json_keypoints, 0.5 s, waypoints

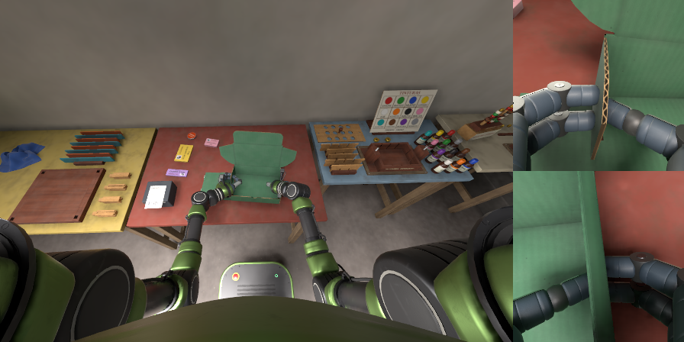R 546 -131 23, 56 -13 -82, -14 -99 6, 3, tips 0 -10 125, 12 9 130, -12 10 129. L 591 112 43, 88 -24 -40, -23 -97 8, 0, tips 0 8 130, 12 -7 131, -12 -8 130. Base. Camera 97 -2 882, 53 -1 -85, -2 -100 0
{"right": {"points": [479.0, -115.8, 120.9, 547.8, -119.7, 22.0, 544.8, -142.2, 23.3], "thumb": [0.0, -10.3, 124.6], "index": [11.5, 9.4, 129.8], "middle": [-11.5, 9.6, 129.2]}, "left": {"points": [484.3, 140.7, 90.7, 588.2, 101.9, 43.7, 592.8, 121.3, 42.1], "thumb": [0.0, 8.1, 129.7], "index": [11.5, -6.8, 130.6], "middle": [-11.5, -8.1, 129.7]}, "base": [0.0, 0.0, 0.000]}

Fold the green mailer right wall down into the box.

{"right": {"points": [471.9, -115.6, 104.2, 547.3, -117.5, 10.3, 545.0, -137.4, 11.0], "thumb": [0.0, -11.1, 124.3], "index": [11.5, 10.6, 130.0], "middle": [-11.5, 9.9, 129.8]}, "left": {"points": [480.0, 141.2, 78.0, 586.1, 100.7, 38.0, 591.1, 120.4, 36.5], "thumb": [0.0, -0.8, 123.8], "index": [11.5, -0.8, 126.7], "middle": [-11.5, -1.8, 127.1]}, "base": [0.1, 0.1, 0.000]}
